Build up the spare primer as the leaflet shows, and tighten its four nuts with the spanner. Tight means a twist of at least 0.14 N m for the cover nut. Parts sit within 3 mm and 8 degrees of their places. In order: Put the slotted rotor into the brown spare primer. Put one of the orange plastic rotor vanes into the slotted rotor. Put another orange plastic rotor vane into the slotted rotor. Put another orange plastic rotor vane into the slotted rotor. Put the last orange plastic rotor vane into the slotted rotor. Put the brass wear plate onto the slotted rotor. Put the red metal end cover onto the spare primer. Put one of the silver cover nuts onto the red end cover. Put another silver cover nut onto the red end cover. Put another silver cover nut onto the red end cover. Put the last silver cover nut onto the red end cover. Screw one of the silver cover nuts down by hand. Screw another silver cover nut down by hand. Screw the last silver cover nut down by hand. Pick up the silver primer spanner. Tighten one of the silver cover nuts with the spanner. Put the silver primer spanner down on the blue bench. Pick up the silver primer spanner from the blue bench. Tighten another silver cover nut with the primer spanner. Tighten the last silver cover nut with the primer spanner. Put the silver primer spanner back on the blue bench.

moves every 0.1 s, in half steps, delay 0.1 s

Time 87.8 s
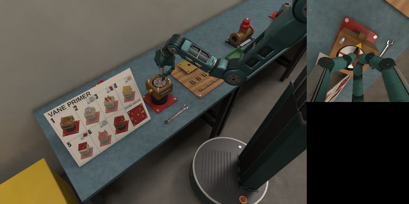C552 R510693447499600503561503421004t500488653i507504652m491505651e580653408

R500502500507506505500i495491496m500495499
R500502500503504504500i494491495m500494498
R500504502500502502500i494491495m500494498
R500506502i494491495m500494498
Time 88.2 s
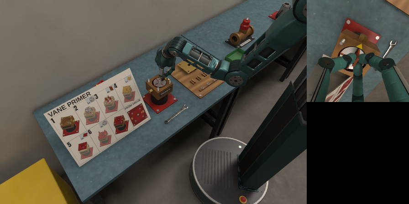C552 R509693447496600506559507419004t500488653i507504652m491505651e582653407

R500508500i495491496m500494499
R500510500i495491495m500495499
R500510500i495491495m500495499
R500510500i495491496m501494499
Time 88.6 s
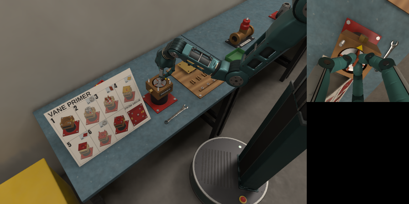C552 R509695447496600506559507419004t500488653i507504652m491505651e582654406

R500510500i495491496m501494499
R500510500i495491496m501494499
R500510500i494491495m500494498
R500510500i494491495m500494498
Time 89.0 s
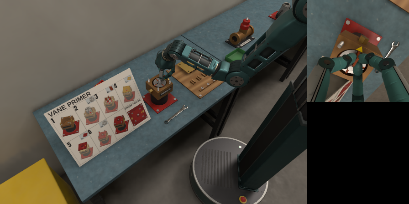C552 R509698447496600506559507419004t500488653i508504652m491505651e582654406

R500510500i495491495m500494498
R500510500i495491496m500494499
R500510500i495491496m500494499
Ri495491496m500494499
